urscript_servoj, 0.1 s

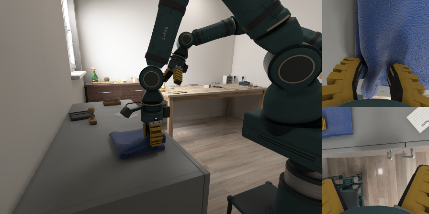R joints -34 67 31 70 -34 50 -24, 444 364 1030, -3 39 -92, 100 7 0, 87. L joints 44 20 -24 127 4 16 22, 228 525 876, 4 0 -100, 100 2 4, 40. Torso joints 115. Camera -236 679 1107, 90 -36 -25, -37 -93 0
servoj([-0.5901, 1.1701, 0.5470, 1.2232, -0.5952, 0.8799, -0.4142]) # right
rq_move(0) # right
servoj([0.7623, 0.3437, -0.4138, 2.2080, 0.0775, 0.2836, 0.3778]) # left
rq_move(137) # left
set_torso([0.115])

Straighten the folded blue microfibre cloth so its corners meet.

servoj([0.7889, 0.3316, -0.4063, 2.2223, 0.0796, 0.2776, 0.3537]) # left
rq_move(118) # left
